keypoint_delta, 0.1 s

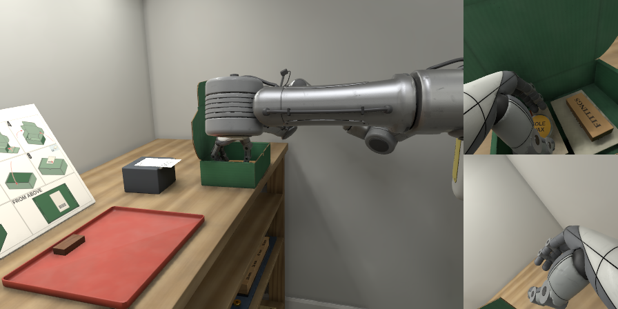R 16 188 1412, -80 26 -53, -55 0 83, 37, tips 14 25 134, 25 77 135, 6 78 135, -11 78 131. L -3 318 1104, 8 93 35, 96 2 -27, 50, tips 13 -17 134, 25 -80 135, 7 -85 136, -12 -83 131. Base. Camera 1226, -1 26 97, 100 4 0

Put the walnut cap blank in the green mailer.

R500500500498500504503500496t500500500i500500500m500500500r500499500 L499462496511500496489500502t499505500i500492501m500495500r500493500 B500500500
